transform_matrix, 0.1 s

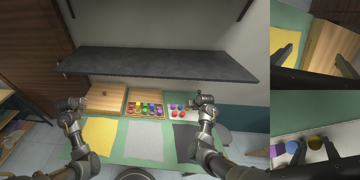R 608 -437 833, 41 -3 -91, -8 -100 0, 43. L 540 355 902, 48 0 -88, 88 0 48, 110. Base. Head 0 46. Camera 131 0 1515, 70 0 -72, 0 -100 0
right matrix: 0.909 -0.081 0.410 0.608 -0.075 -0.997 -0.032 -0.437 0.411 -0.002 -0.912 0.833; gripper: 0.043
left matrix: 0.004 0.879 0.477 0.540 1.000 -0.004 -0.001 0.355 0.002 0.477 -0.879 0.902; gripper: 0.110
base: 0.000 0.000 0.000
head: 0.001 0.800

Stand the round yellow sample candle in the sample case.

right matrix: 0.908 -0.081 0.410 0.608 -0.075 -0.997 -0.032 -0.438 0.412 -0.002 -0.911 0.827
left matrix: 0.004 0.879 0.477 0.540 1.000 -0.004 0.000 0.355 0.002 0.477 -0.879 0.902
head: 0.001 0.801
